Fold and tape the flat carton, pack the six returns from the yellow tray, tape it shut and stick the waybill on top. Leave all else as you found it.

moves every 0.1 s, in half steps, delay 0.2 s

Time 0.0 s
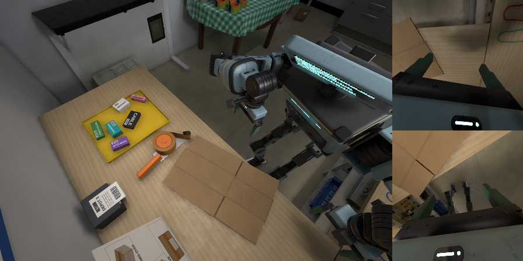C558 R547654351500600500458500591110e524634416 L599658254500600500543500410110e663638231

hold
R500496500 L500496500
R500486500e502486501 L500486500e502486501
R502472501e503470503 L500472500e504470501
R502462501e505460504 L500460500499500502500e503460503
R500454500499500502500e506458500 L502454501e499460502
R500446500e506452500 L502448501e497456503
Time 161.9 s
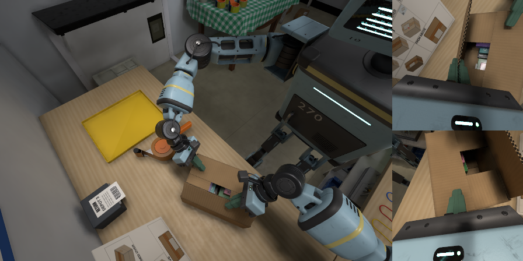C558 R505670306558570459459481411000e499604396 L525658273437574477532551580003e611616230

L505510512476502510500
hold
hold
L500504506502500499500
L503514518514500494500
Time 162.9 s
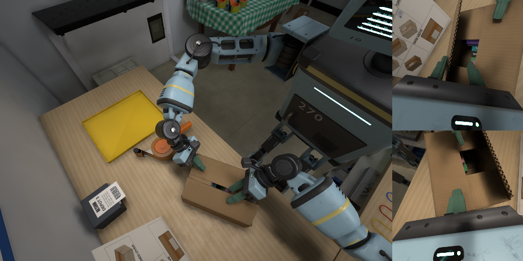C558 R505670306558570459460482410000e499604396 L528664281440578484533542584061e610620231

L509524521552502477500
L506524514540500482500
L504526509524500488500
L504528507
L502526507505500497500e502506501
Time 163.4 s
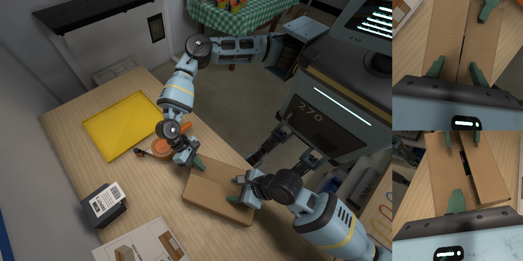C558 R505670307558570459459482410000e499604396 L530668286452586517537502593060e615625229

L501520504e502502501
Le502504501
L501508502
hold
hold
R501500504
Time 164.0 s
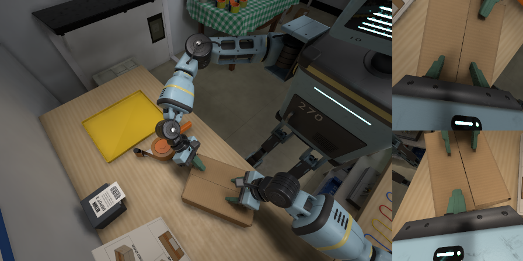C558 R505670307558570459460482410000e499604396 L530671286452586518537501593060e616626229

R499486504
R490462507
R478444510501498502514
R475450522502482513510
R471466537502462528520
R454486566503450532500
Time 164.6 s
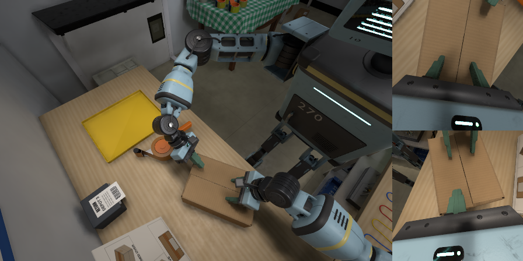C558 R501660310557574464465481408014e499598398 L530671286453586518537501593060e616626229

R436502592505446533520e502476513
R429518604506448529500e503484520
R429528604507450525529e501496519
R432542605509452519500e501506519
R435548602510450517510
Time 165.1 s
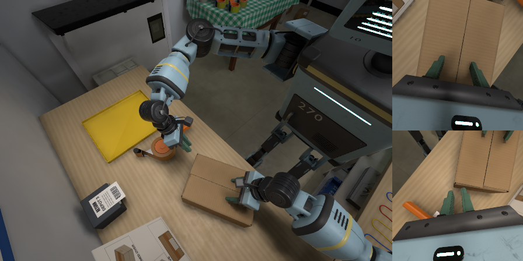C558 R487660330546588489512482402033e500593401 L530671286453586518537501593060e616626229

R442550594512448518500
R457552579512448516506
R474544555512456510500
R487532532510468507500
R494518513507482504500
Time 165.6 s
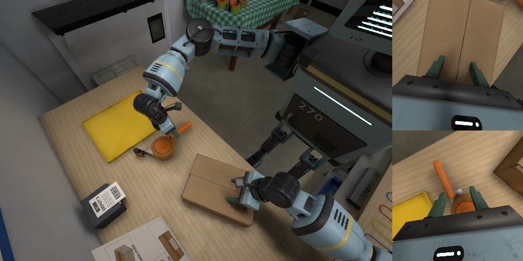C558 R473673355530594516557495418056e499596404 L530671286453586518537501593060e616626229

hold
hold
hold
R507518506
R513536512499500502503
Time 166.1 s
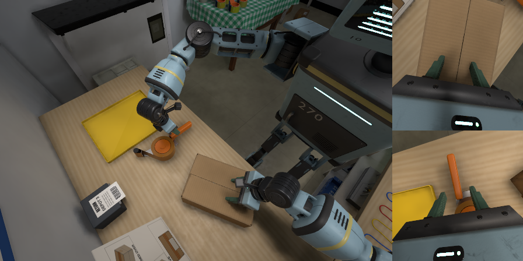C558 R472676357526594523566500425056e499597403 L530671286453586518537501593060e616626229

R517552520500502500500
R519558520498502499493
R518556518
R513546512500500500488
R510536509
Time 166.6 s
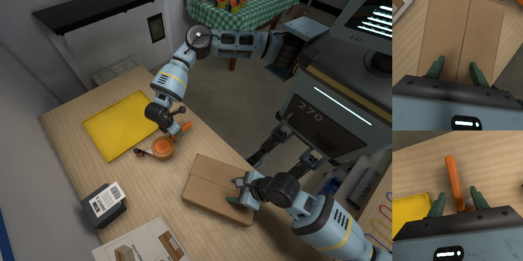C558 R476690362526594522565500424046e500602407 L530671286453586518537501593060e616626229

R509530507
R505518504
hold
hold
R500500500500500500460
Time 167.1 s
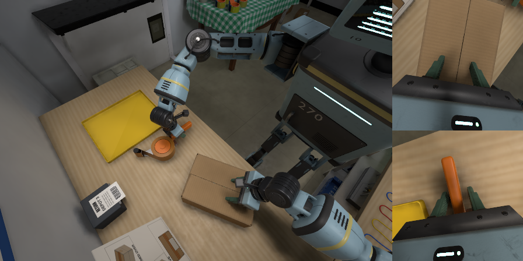C558 R478695363526594522565500424046e500605407 L530671286453586518537501593060e616626229

R500500500500500500460
R500502500500500500464
hold
R500502500
hold
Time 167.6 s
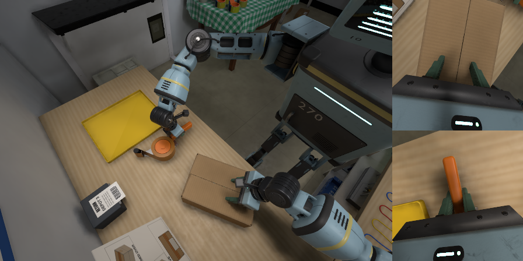C558 R478695363526594522565500424022e500605407 L530671286453586518537501593060e616626229

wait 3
R500494500
R500486500500502500500
R498476491491514502500
R495468480480528505500
R495452465472544504500
R497438451466558503500
R496428434463568500500
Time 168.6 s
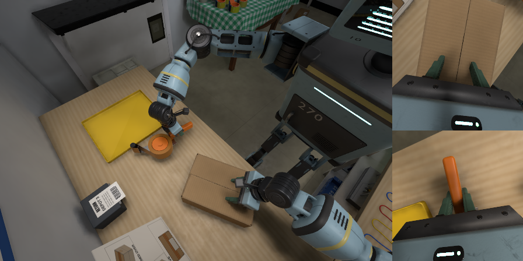C558 R478688359528596507549492413022e501602414 L530671286453586518537501593060e616626229

R494426426462570495500
R494424419461568491500
R493422417462568489500e512486532
R493422417463568485500
R493424421461566483500
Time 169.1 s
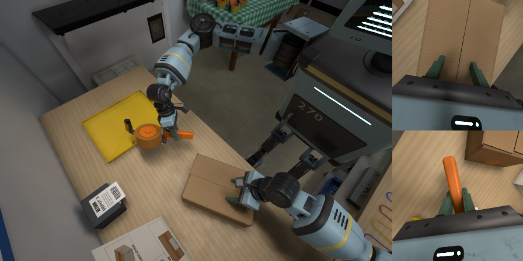C558 R477668339523587457486459410022e504599425 L530671286453586518537501593060e616626229

R495426424460564480500
R494426426459562478500
R495430430455558475500
R493432436451556474500
R495438445450552471500
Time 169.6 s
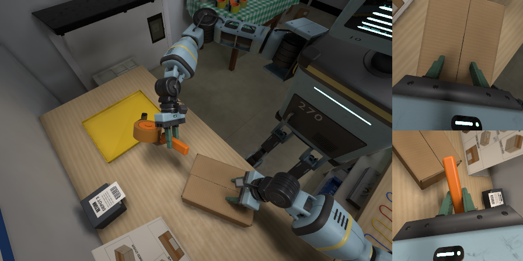C558 R475648319502560420431443456022e506599431 L530671286453586518537501593060e616626229

R498440449446546470500
R500448456442540471500
R500456465440536470500
R499464475439528472500e496558486
R501470482436520476500e495560480
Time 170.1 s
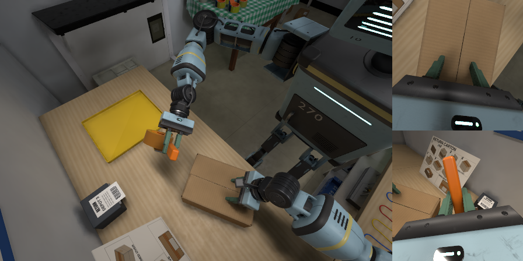C558 R475633305476515404409462517022e506604430 L530671286453586518537501593060e616626229

R506476487432510476500e496564472
R510484495429502478500e496566463
R518492497452500486500
R524498495481500495500
R523494492
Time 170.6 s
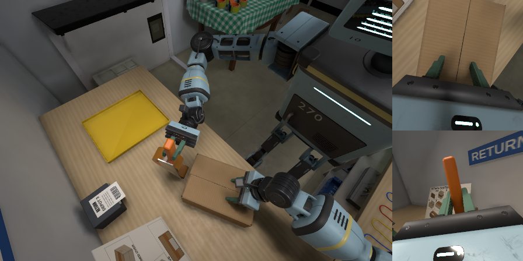C558 R478628302466467412407499536022e505620422 L530671286453586518537501593060e616626229

R521498491
R515500492
R512502495
hold
R505502497
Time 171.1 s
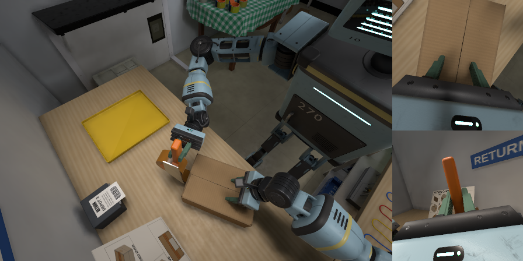C558 R481627301467465412407496537022e505620422 L530671286453586518537501593060e616626229

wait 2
R501498498 L501510502
R498492499 L501512502
R500480500
R502470499
R503462497
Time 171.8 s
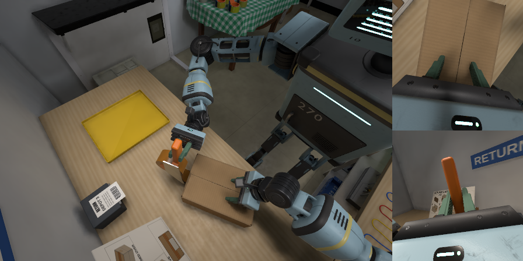C558 R481624301467465412407497537022e505620422 L530671286453586518537501593060e616626229

R501456498
R498454499
R498458499e498478506
R498458499e497478503
R501464498e499482504
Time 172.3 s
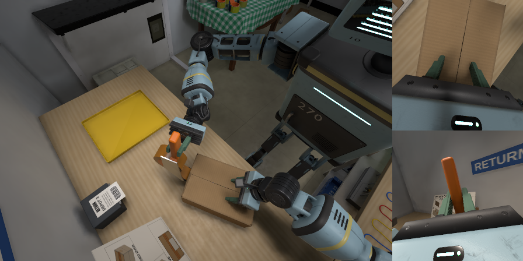C558 R481613301466465412407499536022e505616424 L530671286453586518537501593060e616626229

R510476495
R519482491
R524500490
R524508490
R521514491501500502500
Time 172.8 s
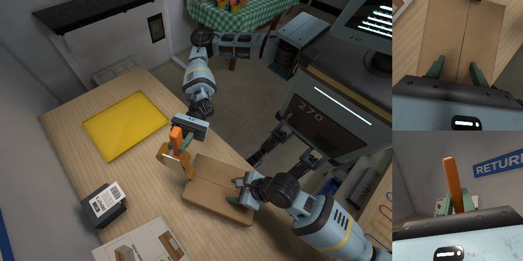C558 R485609299466466413407500536022e504613423 L530671286453586518537501593060e616626229

R521514493501500504500
R512508495
hold
hold
hold
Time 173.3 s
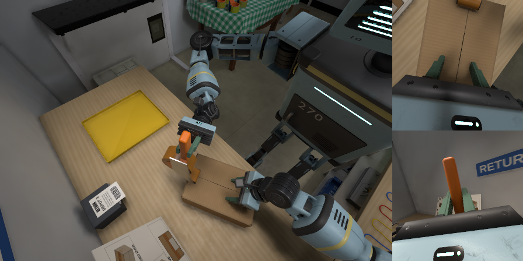C558 R489611298466465413407498536022e504615422 L530671286453586518537501593060e616626229

R521506491503500503500 L501494502
R537506486503500505500 L502478499501504498485
R530506488 L504464472500522500500
L508466444502542501473
L504482437504554501500
L494496440504558501479
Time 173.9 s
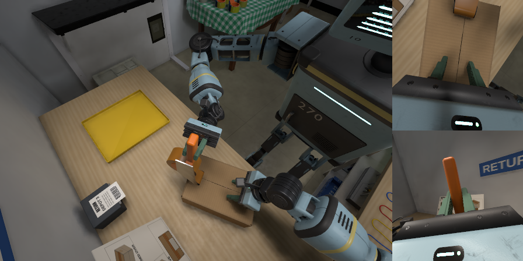C558 R494611296467465412407496537022e503616419 L531665281457586526552500586031e619622226

L490506449501560502500
L491510460501558502486
L492522477502550501500
R502508499 L491532493501538502500
R521506491503498505500e496496491 L493534502499522502500
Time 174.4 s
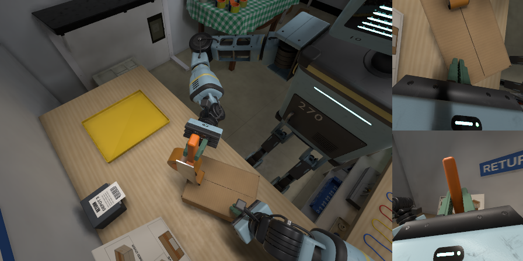C558 R494611296467465412407496537022e503616419 L529667268475585546587500549000e618623227

R542506483504498507500e493498479 L498528501
R554506478504500507500e493502473 L501516498
R556506479504500507500e494508469
R554506478504500507500e492506469 L501516498499500498500
R550506477504500507500e493504467
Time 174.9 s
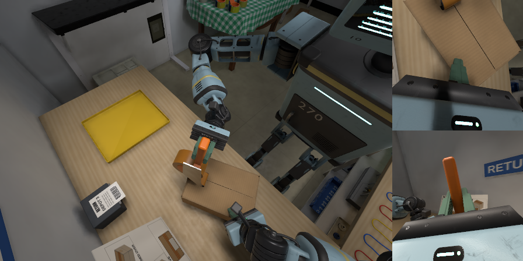C558 R503611293469465412407491536022e502616414 L528671269478584549592501540000e616625229

R553506476506500508500e494504463
R562508474505498510500e496506457
R566508473505498512500e495508451
R568508472507500512500e497508445
R576510468507500512500e500510435
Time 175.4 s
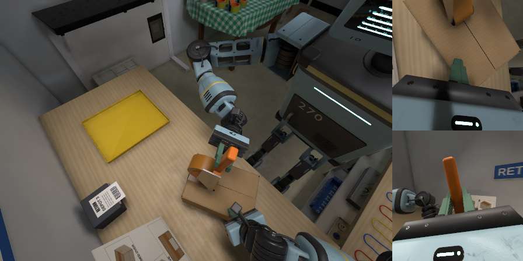C558 R518611287472466410409480536022e500617403 L528671269479584549592501539000e615625229

R583512465506498514500e504510426
R595514460510498517500e508512413
R604518457511500520500e516514399
R608522456510500522500e525516391
R610524457510498522500e533514391
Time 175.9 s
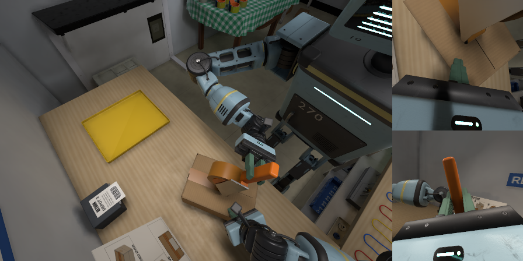C558 R541613278478468408414462534022e502619382 L528671269479584549592501539000e615625229

R606528457510498522500e542516396
R601530458509498521500e549516402
R594530462509498519500e552516411
R589532465510500517500e554516420
R590534463510500522500e560512421
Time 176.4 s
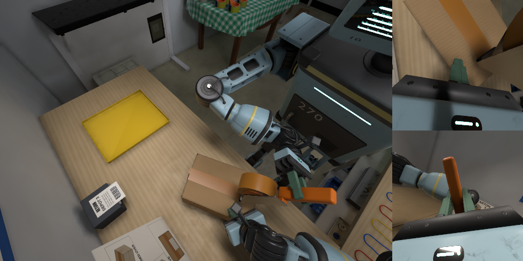C558 R569619267486472405427439529022e513621355 L528671269479584549592500539000e615625229

R595536460511500526500e566508421
R585538466510500524500e562508435
R568540474509498521500e554508451
R545546482509498521500e538508469
R528550489507500519500e526512480
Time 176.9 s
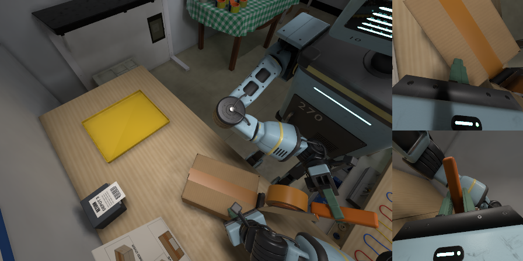C558 R594630257491479403444420522022e529624337 L528671269479584549592500539000e615625229

R507542496505500512500e512510495
R491532502e496506505
R482522505
R479514507
R486506504501500504500
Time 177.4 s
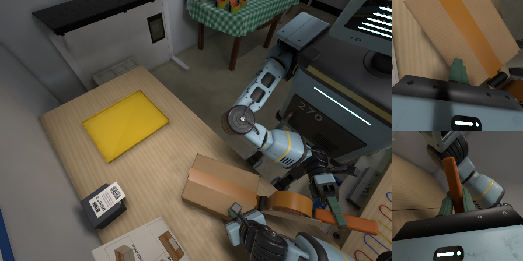C558 R596640256493482402450416520022e531627336 L528671269479584549592500539000e615625229

hold
hold
R494512498 L501514498
R492522500
R484518504501502498500
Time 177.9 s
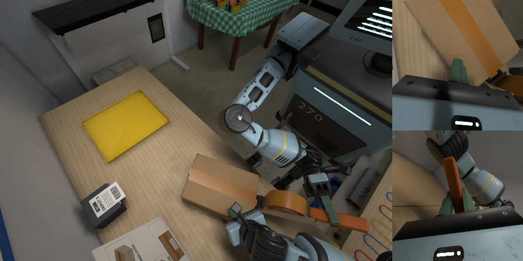C558 R595641257493481402450416519022e530628337 L528671269479584549592501539000e615625229

R477504506498502493500
R463482512494502484500e477498521
R450462515490502476500e467492528
R449458517490502476500e468492532
R454466514491500479500e473496530
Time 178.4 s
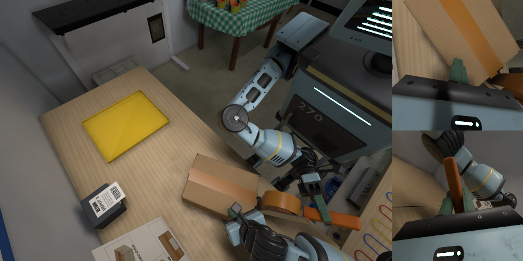C558 R590641259491478403439424523022e526630342 L528671269479584549592501539000e615625229

R468478510494500486500e480496519
R479486507495502495500e488496511
R489492503498502499500e495496505
Re498494501
hold
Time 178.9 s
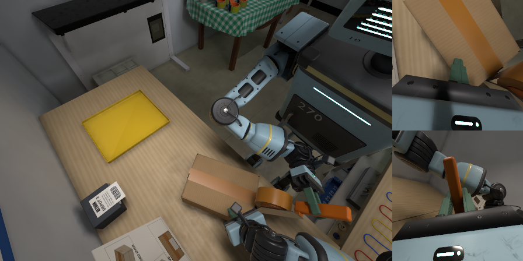C558 R581634262486473405427438528022e522631347 L528671269479584549592500539000e615625229

hold
R507498496501500502500 L501502498
R512490493500500500500 L501488496
R503468497495500488500 L498468491
R488444505492500477500e495494505 L495454488
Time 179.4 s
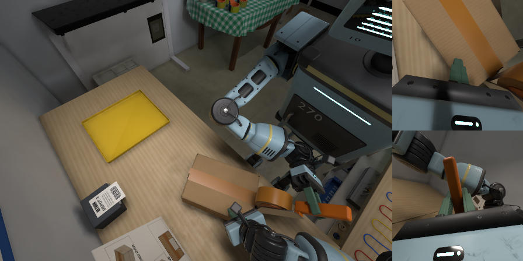C558 R582633262486473405426439529022e523631346 L528670269479585549592500539000e615624229

R474422520489500472500e481484515 L496470491
R462408533487500473500e472478525 L499490498
R446400545487500473500e459472540
R434398550488504476500e458466546
R435406525484522498500e480464513
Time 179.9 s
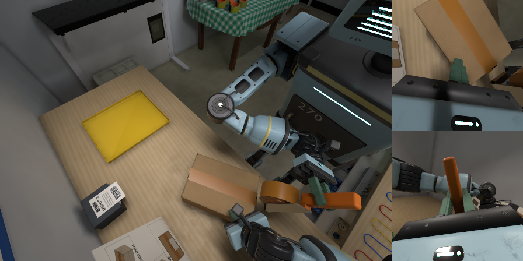C558 R572610270477468408413465534022e516627352 L528663267479585548592500540000e615621228

R434420491484540514500e504466478
R409452476499544496500e505484483
R381482480516538467500e496498507
R366518495527528448500e485508531
R366542510534520441500e476512547
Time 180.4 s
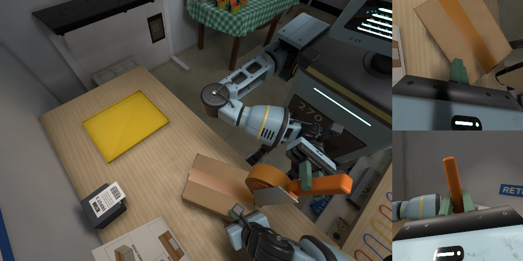C558 R550595268448471420424473559022e514621353 L528663266479585548592500540000e615621228

R374560520539516443500e473516559
R384568527540512447500e474512563
R395574534537510450500e477510566
R401584540538508453500e479512567 L500502500
R406584546537506457500e483508566
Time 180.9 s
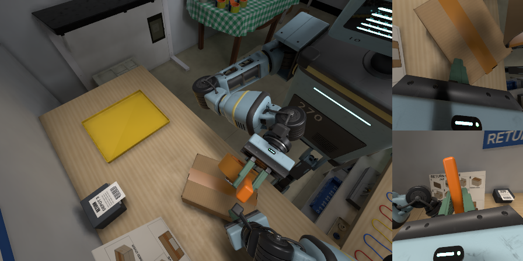C558 R517612274436529429424492565022e507625369 L528663267479585548592500540000e615621228

R409588549536506460500e486508565 L502498501500498500514
R416588553533504464500e489508561 L509478498497488495506
R419590558532504468500e492508556 L520456497493478490505
R422590561529504471500e496508551 L547430497489468487500
R426588562529504473500e498508545 L573418498487462486508
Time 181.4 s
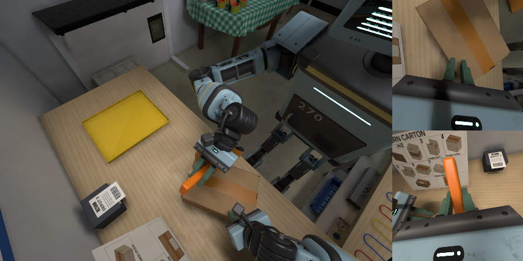C558 R492636288451569447426499567022e504628386 L530659266478587544588498547002e616618226

R432590564528502475500e499508539 L592418497487462488500
R434590564525502478500e502508536 L602418498487464488503
R435592567522502481500e503510534 L606420499489466488500
R437590567520502483500 L606424499490468491503
R441588568516502486500 L602426498491468493500
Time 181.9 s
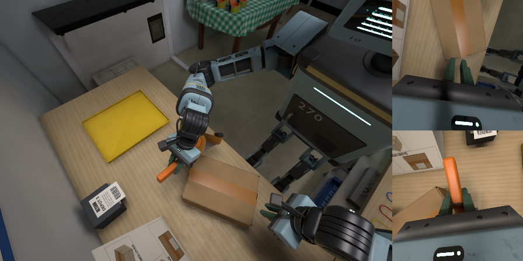C558 R473661305467588465427500568022e504631398 L554636266476594526566497575013e633602217

R446578564513502489500 L594428498491468493500
R461560549510500493500 L573444500493474494500
R474540534508500494500 L550462500495484496500
R487518517 L525480499499492498500
L508494500501498498505
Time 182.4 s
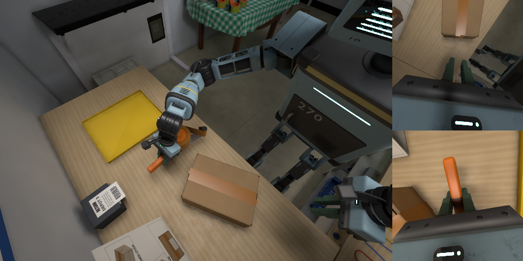C558 R460680319475593473427500568022e505634404 L576620266474596512545500589016e647592215

L500500500
R502498501505500497500 L500500500500500500497
hold
hold
hold
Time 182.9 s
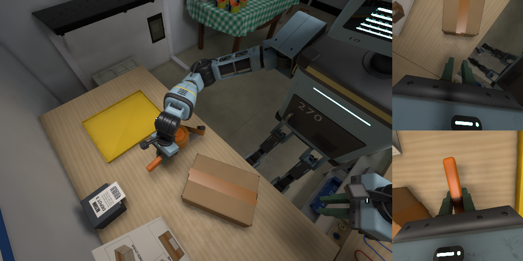C558 R460681320476594475427500569022e505634403 L577619266475596512544500590018e648591215

R502498501503500497500
B500499500
B502495503
B505488508
B508480513
B510474517
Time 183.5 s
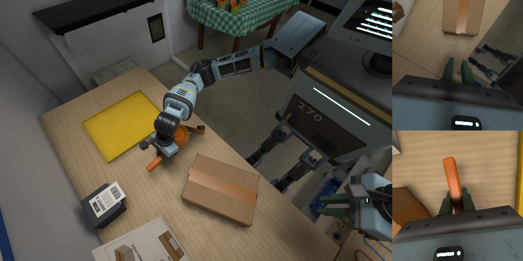C558 R459680319476594475427500568022e503634403 L577619266475596512544500590018e647591216

R497500503 B511471519
B511472518
B510475515
B507482512
B504490507
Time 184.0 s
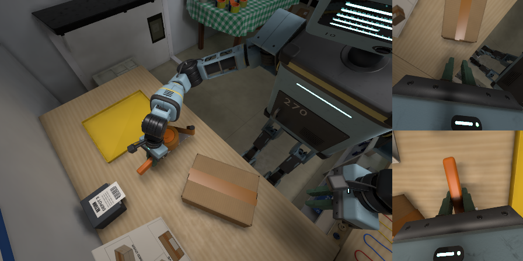C558 R447681316479594473422500563022e486634403 L567619272474596510537500593018e642591225

hold
L505500497500500500500
hold
hold
hold
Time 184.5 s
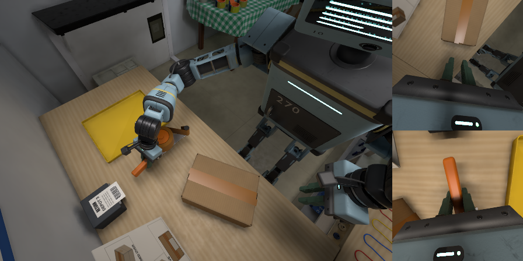C558 R445681315479594473422500562022e483634402 L566620272474596510536500593018e641591227

hold
L502500501
hold
hold
hold
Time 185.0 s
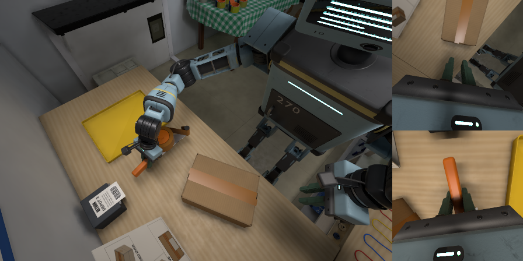C558 R445681315479594473422500562022e483634402 L566620272474596510536500593018e641591227

R499522502
R499546504
R500560506500502500500
R498554508
R500542506
R501524502
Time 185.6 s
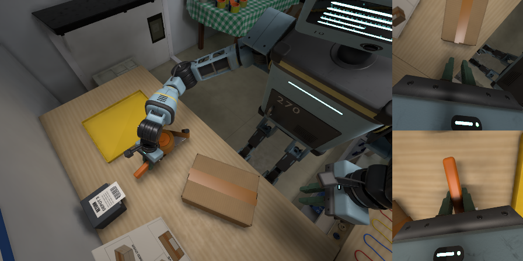C558 R444691316478594472422500563022e485639403 L566620272474596510536500593018e641591227

hold
R502506501
hold
hold
R500498500502500499500
hold
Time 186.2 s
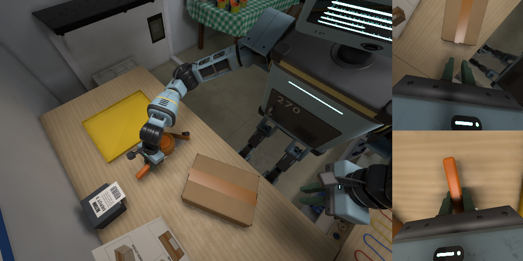C558 R444695316478594473422500563022e486640402 L566620272474596510536500593018e641591227

hold
hold
R500500500500500500518
hold
hold
hold
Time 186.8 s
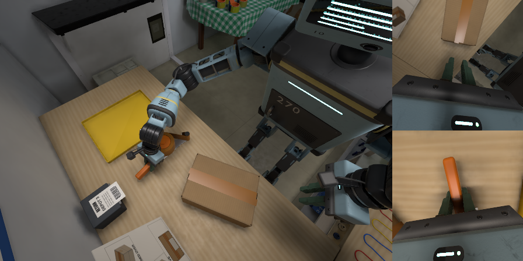C558 R444695316478594472422500563036e486640402 L566620272474596510536500593018e641591227

R500500500500500500512
R503496503 L491514510
R506488508500500500508 L478534525
R511468513 L472546534
R512446516500500500495 L472546534
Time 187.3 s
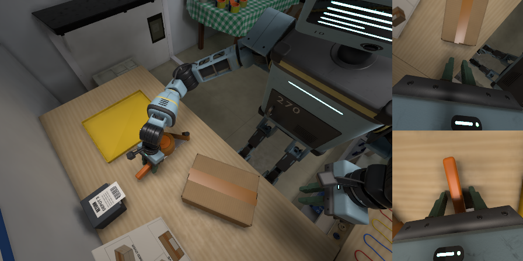C558 R445694317478594473422500563058e486640403 L565622274474596510536500593018e638592227

R506436508499484510500 L472544532
R497440495500464523495 L473544530
R487442480503448532500 L472544532
R476436466507440541494 L472542532
R468436453510438546500 L473540528
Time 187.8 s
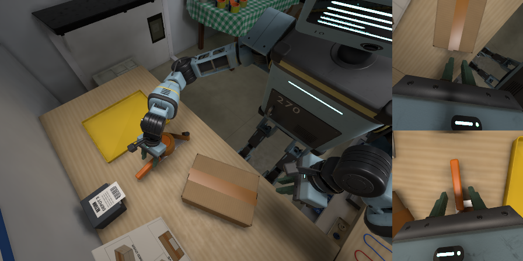C558 R445678317471590467411487543050e483634409 L556635283474596510536500593018e627598228

R463442446512440547494 L476536524
R459452438513442548500 L481532522
R456466437515444550495e493476460 L484528520e477508508
R455484439517446551500 L484524518500502500500
R457500448519450551497 L488518513
